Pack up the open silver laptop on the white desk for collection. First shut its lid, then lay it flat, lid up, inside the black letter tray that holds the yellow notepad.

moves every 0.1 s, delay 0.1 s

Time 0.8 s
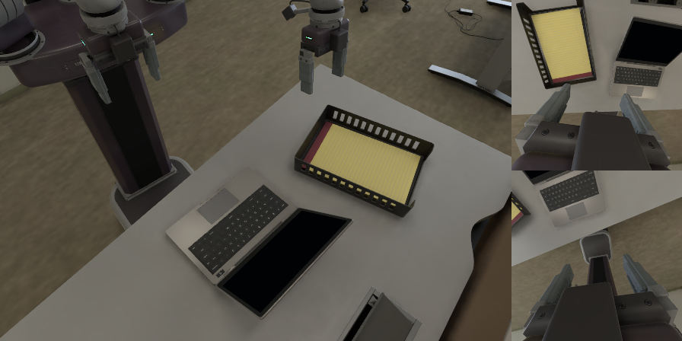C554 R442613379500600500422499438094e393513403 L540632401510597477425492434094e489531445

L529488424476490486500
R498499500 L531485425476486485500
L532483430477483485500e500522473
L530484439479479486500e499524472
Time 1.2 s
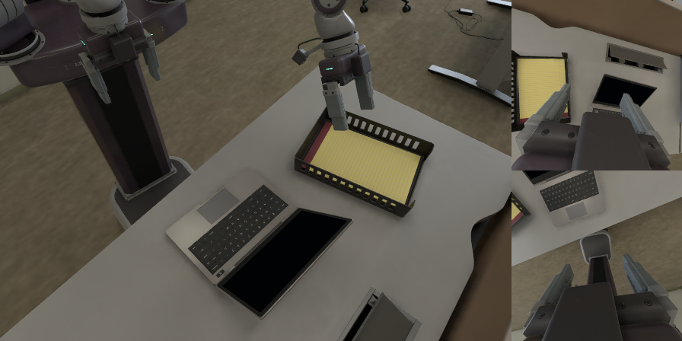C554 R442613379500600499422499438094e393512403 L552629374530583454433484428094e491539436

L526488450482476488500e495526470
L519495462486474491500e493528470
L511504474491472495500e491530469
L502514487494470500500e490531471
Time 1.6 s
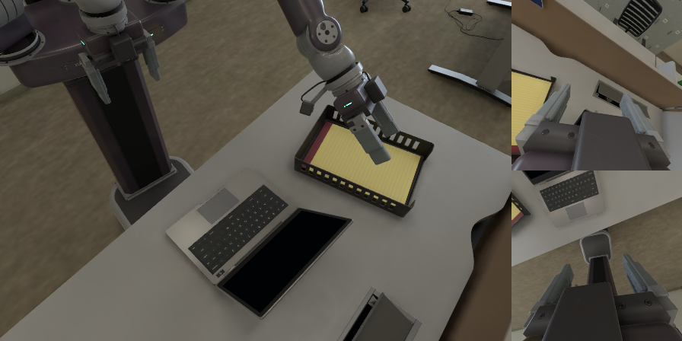C554 R442613379500600499422499438094e393512403 L563626351562563453461472412094e490549423

Re500500500 L496515494492468506500e490529476
L490510495489468511500e491523481
L483507494487470514500e493518483
L476508491487474517500e493515486
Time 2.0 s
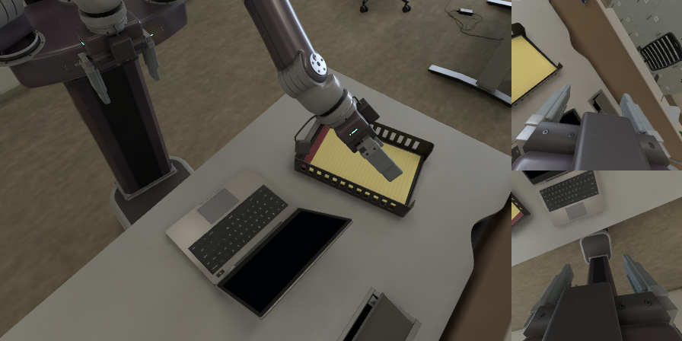C554 R441613379500600500422499438094e393512403 L562631348571565474501462408094e486560413

L470509488488478518500e493514488
L465510486489482519500e493513489
L464510485491486519500e495512491
L465508486492489517500e495510492
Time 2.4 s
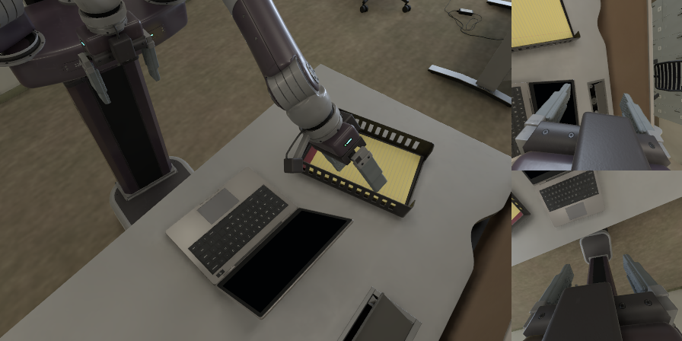C554 R441613379500600500422499438094e393513403 L551635343560579484542453423094e483565408

L468506487494492515500e495508494
Re503500499 L474504490495495512500e497508496
L482501493497497508500
L489501497498499505500
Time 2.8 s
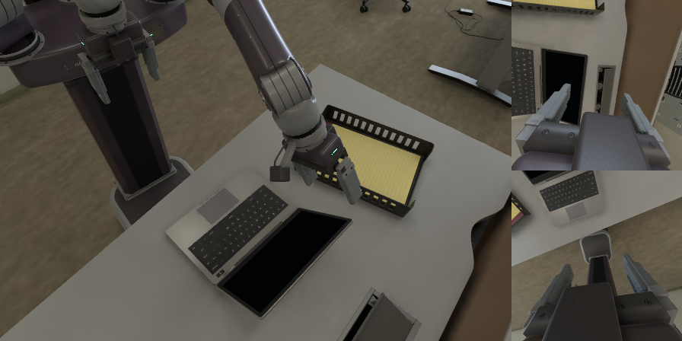C554 R441613379500600500422499438094e393512403 L537638337543589484562458434094e481568405

hold
L499499501
L500498501
hold
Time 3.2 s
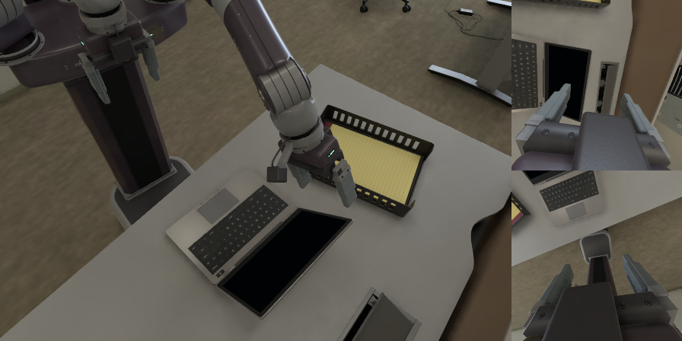C554 R441613379500600500422499438094e393512403 L535639336539590483565459435094e480569405

hold
hold
L499498502
L498498502
hold
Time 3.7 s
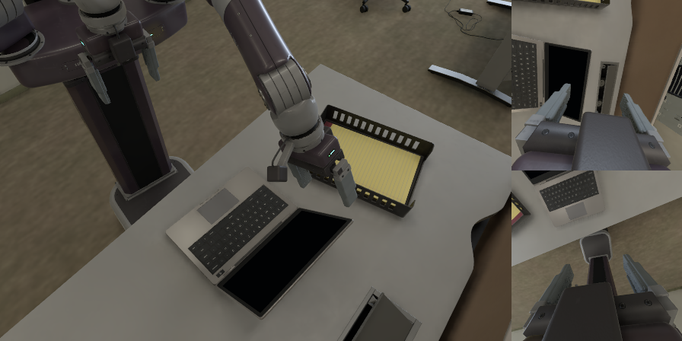C554 R441613379500600500422499438094e393512403 L535638336539590483564459435094e480569405

hold
hold
R500501501 L499501501
R499506501e501508500 L499505501e500509499
R499513501e500515500 L500512502e500515500
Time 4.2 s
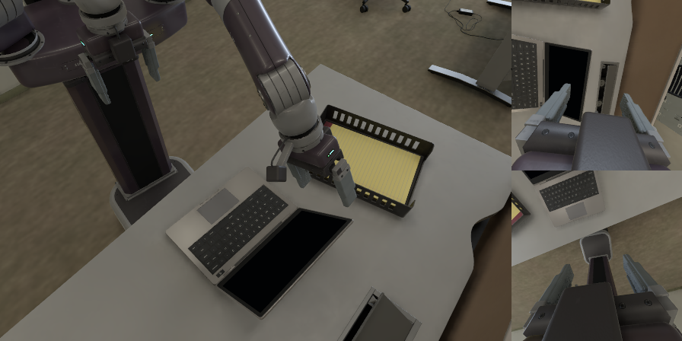C554 R442613379500600500422499438094e393512403 L535639336539590483564459435094e480569405

R499519501e500521500 L500519502e501521500
R500523501e502523499 L499523501e500525499
R500527501e504524498 L499528501e500528498
R499525501e503523498 L499525501e500526499
